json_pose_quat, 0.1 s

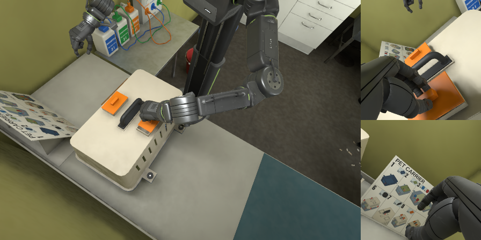R 595 -173 345, 31 3 -95, 95 10 31, 18, tips 12 18 105, 12 61 105, 6 37 62, -8 34 55, -18 33 50. L 574 226 345, 1 -6 -100, -33 94 -6, 8, tips 12 -30 105, 21 -49 106, 5 -50 105, -9 -36 47, -18 -35 43. Base. Camera 753 453 903, -39 -24 -89, -71 69 12
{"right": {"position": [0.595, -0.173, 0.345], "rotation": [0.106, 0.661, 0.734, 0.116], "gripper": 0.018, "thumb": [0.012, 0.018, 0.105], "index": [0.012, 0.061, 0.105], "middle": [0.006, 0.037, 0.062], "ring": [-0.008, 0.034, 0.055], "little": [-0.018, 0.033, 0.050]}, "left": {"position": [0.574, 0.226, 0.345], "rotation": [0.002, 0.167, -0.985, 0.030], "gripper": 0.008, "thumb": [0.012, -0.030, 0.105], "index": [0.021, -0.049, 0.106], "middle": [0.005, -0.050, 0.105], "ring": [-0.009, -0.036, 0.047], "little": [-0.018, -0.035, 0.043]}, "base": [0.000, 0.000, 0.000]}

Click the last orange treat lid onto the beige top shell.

{"right": {"position": [0.594, -0.173, 0.345], "rotation": [0.106, 0.660, 0.734, 0.116], "thumb": [0.012, 0.017, 0.105]}, "left": {"position": [0.585, 0.218, 0.337], "rotation": [-0.004, 0.144, -0.989, 0.026], "gripper": 0.000, "thumb": [0.014, -0.042, 0.100], "index": [0.019, -0.042, 0.104], "middle": [0.005, -0.046, 0.103]}}
